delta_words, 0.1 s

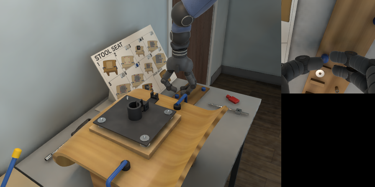R 133 589 913, 0 100 0, 94 0 -35, 13, tips 0 -20 159, 15 11 158, -15 19 161. Base. Camera 625, -4 54 84, 100 7 0

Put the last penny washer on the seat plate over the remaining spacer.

R right 1 up 3 near 3 tipaway 0 open 34t500483503i500525506m500519504 B500500500
